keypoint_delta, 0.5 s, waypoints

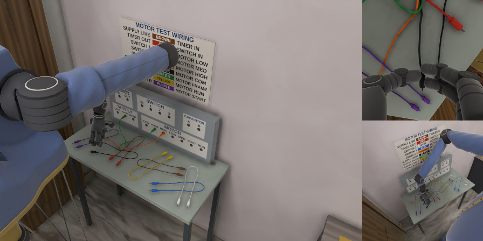R -428 1136 1258, -12 99 -7, -21 -9 -97, 1, tips 0 -14 159, 15 6 160, -15 14 161. Camera 1178, 2 61 79, 100 -3 0

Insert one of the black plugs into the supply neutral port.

R498500500499500496501500504t500512494i500492495m500489495
